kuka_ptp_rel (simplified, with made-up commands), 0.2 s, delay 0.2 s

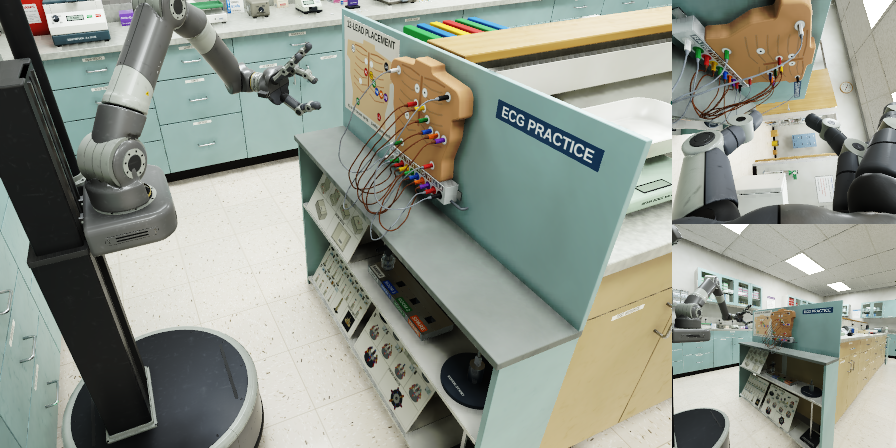R joints -44 37 1 101 134 -116 8, 622 178 1085, 62 -79 -1, -14 -13 98, 59, tips 0 -42 175, 30 125 157, 0 40 178, -30 123 159. Torso joints 685. Base. Camera 135 -1157 1580, 32 77 -56, 92 -39 -2

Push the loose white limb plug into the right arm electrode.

END
